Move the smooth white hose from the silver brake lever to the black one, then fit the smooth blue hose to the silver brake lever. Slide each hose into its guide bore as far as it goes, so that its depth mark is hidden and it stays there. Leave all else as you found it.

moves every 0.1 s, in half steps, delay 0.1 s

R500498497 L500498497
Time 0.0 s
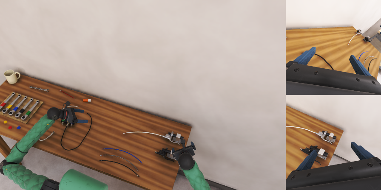C549 R558860461507563578593467518110e607911344 L397874531585547524538478410110e266921459

R500496497 L499496498
R500490497e498496504 L499490498e503492503
R500484497e498488504 L499482498e503486503
R500476497e500480503 L500474497e503478503
R500470497e498476504 L500470497e504472505
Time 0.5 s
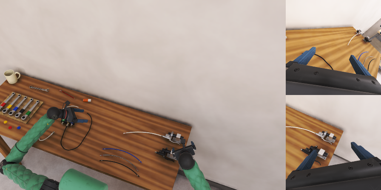C549 R558859461507563578593467518110e607910344 L396873531585547524538478410110e266919459

R500462497e498468504 L500462497e503464503
R500458497e498462504 L499456498e503458503
R499452498e500456506 L500450497e502454506
R499444498e502452509 L500444497e502450509
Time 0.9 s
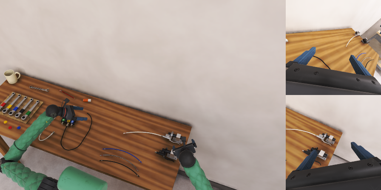C549 R558852461507563578593467518110e607903344 L397866531585547524538478410110e266912459

R500440497e502450512 L500440497e502446509
R500446497e499454508 L499446498e502450506
R500448497e500454506 L499448498e502452506
R500452497e498458504 L500454497e504456505
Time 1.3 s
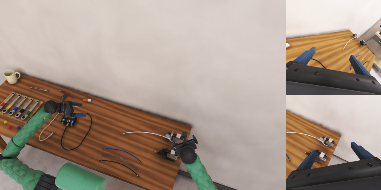C549 R558840461507563577593467518110e607890345 L397854531585547524538478410110e266899460

R500452497e498458504 L500454497e503456503
R500452497e498458504 L500454497e503456503
R500452497e498458504 L497452497e504454505
R500450497e500456506 L499450496e502454506
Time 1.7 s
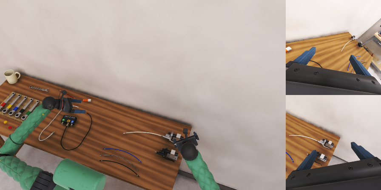C549 R558831461507563577593467518110e607883345 L397846531585547524538478410110e266892460

R500454497e500460506 L500452497e502456506
R500456497e498462504 L500454497e502458506
R500458497e498462504 L499456498e504458505
R500456497e498460504 L499456498e503458503
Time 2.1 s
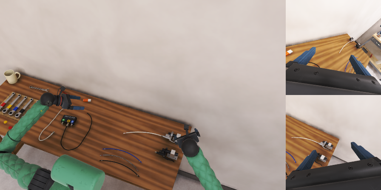C549 R558822461507563577593467518110e607874345 L397836531585547524538478410110e266883460

R500452497e500460506 L500454497e504456505
R500450497e500458506 L500452497e504454505
R500454497e498458504 L500454497e504456505
R500454497e500458506 L499452496e502456506
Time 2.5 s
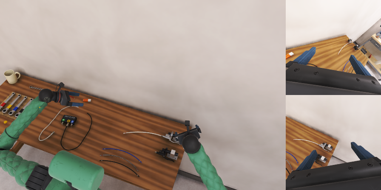C549 R558813461507563578593467518110e607865345 L397827531585547524538478410110e266874460

R500456497e500462506 L499454496e504458505
R500454497e498460507 L499452498e502456506
R499454498e498460504 L499454498e504456505
R500452497e500458506 L500452497e504454505
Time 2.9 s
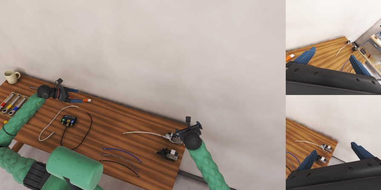C549 R558804461507563577593467518110e607856345 L397818531585547524538478410110e266865460

R500450497e500456506 L500450497e502454506
R500452497e500458506 L500452497e502454506
R499456496e500462506 L499456496e504458505
R499458496e498464504 L499458496e504460505
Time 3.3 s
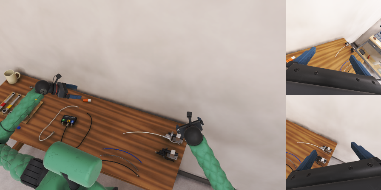C549 R558795461507563578593467518110e607846345 L397809531585547524538478410110e266856460

R500454497e500460506 L499454498e504456505
R500454497e498460504 L499454498e504456505
R500452497e498458507 L500450497e502452506
R500452497e498458507 L499450496e502454506
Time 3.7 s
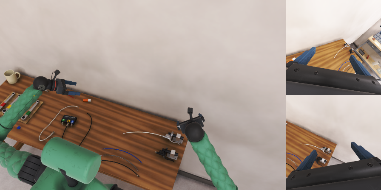C549 R558786461507563578593467518110e607838344 L396801531585547524538478410110e266847459

R500454497e500460506 L499454496e504456507
R500454497e500460506 L500454497e505458506
R500454497e498460507 L500454497e504456507
R500454497e498460507 L500452497e504454505
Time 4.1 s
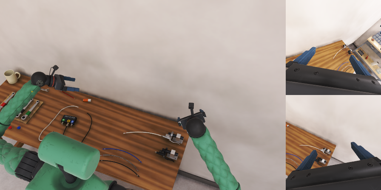C549 R558777461507563577593467518110e607829344 L397792531585547524538478410110e266838459

R499454496e498460504 L499454496e504456505
R499458496e497462503 L499458496e504458502
R500464497e496464498 L497464497e504462502
R500472497e497474500 L499470498e504470502
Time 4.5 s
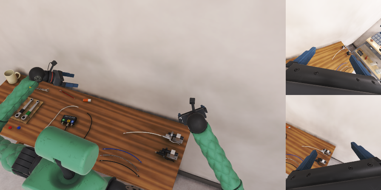C549 R558768461507563578593467518110e607820344 L397783531585547524538478410110e266829459

R500478497e498482504 L500476497e505478506
R500486497 L500486497e504486507
R500490497 L500492497
hold
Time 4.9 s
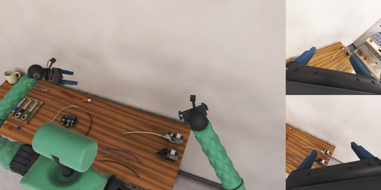C549 R558764461507563578593467518110e607815343 L397779531585547524538478410110e266825458

hold
hold
L519512492501504502460
L544532486503508503460
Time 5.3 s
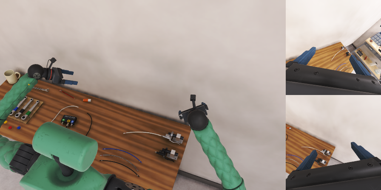C549 R558764461507563578593467518110e607815343 L397778531585547524538478410110e266825459

L567552483504512505460
L578564481504514507460
L587572478505516509460
L588570477505516509471e563546543
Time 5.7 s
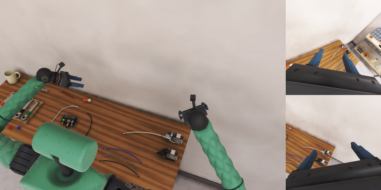C549 R558764461507563577593467518110e607815343 L408788529585550519532481407051e270827463

L586568477505516506500
L587572476505518506500
L586572477504516507500
L584570478504516507500
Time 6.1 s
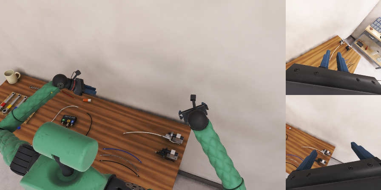C549 R558764461507563577593467518110e607815343 L429806524583554509520486403022e286839472

L582568480504516507500
L584570478505516509500
L585570480506516508500
L582570480505516506500
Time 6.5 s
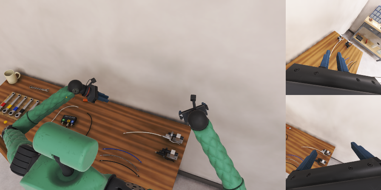C549 R558764461507563577593467518110e607815343 L445819521581558502510490401022e297845476

L582570480504516507500
L582570480504516507500e587542518
L582570480505516506500e588540514
L582572480505516506500
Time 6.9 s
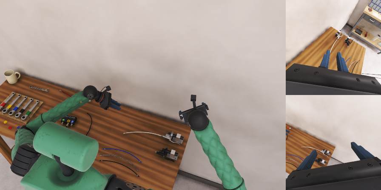C549 R558764461507563577593467518110e607815343 L463834517578563495499493400022e313853480

L582570480505516509500
L579568482505514509500
L581570481505514506500
L582572480505516506500
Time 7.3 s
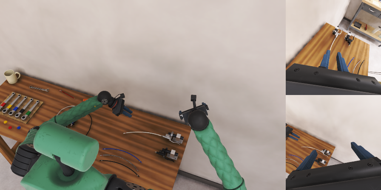C549 R559764461507563577593467518110e607815343 L482851513573568488487496401022e332860483

L581570481504516507500
L581568481504516507500
L581570481504516507500
L584570481506516508500e595514503
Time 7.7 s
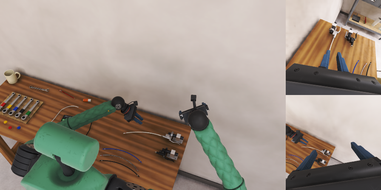C549 R558764461507563577593467518110e607815344 L500866509567571481475498403022e349863484

L579568482506514508500e592512500
L575564480505514506500e589510500
L564554485504512505500
L548540488503510503500
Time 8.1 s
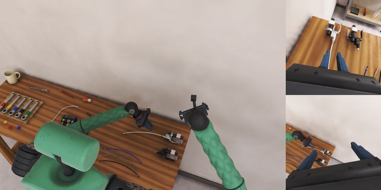C549 R559764461507563578593467518110e607814344 L515879506562575477466500406022e362865484

L523520493
L506504498501502502500
hold
hold
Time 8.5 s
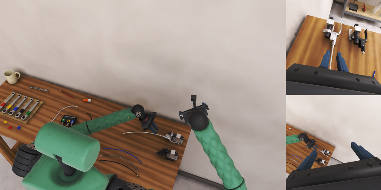C549 R559764461507563578593467518110e607814344 L522885504559577475462500408022e369866484

hold
hold
hold
L496494498
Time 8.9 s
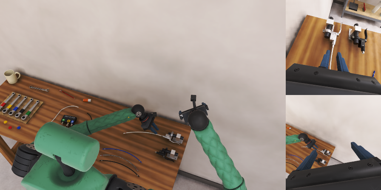C549 R558764461507563578593467518110e607814344 L522885504559577475462500408022e369865484

hold
hold
hold
hold
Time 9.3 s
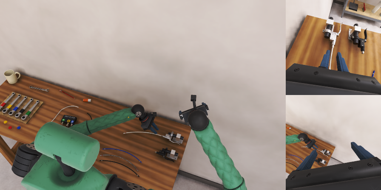C549 R558764461507563578593467518110e607814344 L521885504559577475462500408022e369865484

L505514496
L512530495500498500500
L516540494
L513538497
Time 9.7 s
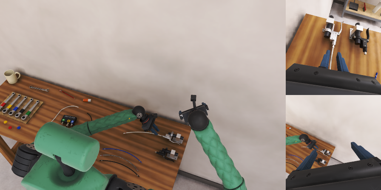C549 R558764461507563578593467518110e607814344 L523889504559577476462500407022e370866483

L507534496
L503528497
L500514497
L499502498
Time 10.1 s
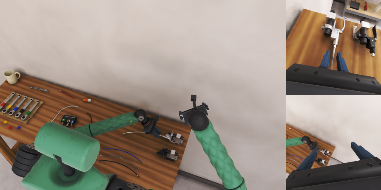C549 R558764461507563578593467518110e607814344 L525896503559577476462500407022e372868481

hold
L497498500500500500478
hold
hold
hold
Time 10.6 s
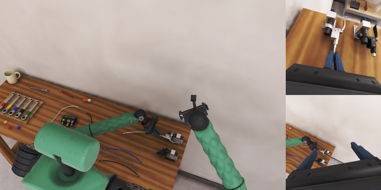C549 R558764461507563578593467518110e607814344 L525896503559577476462500407003e372868481

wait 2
L483496504
L469496510
L459496514e477500498
L458492512
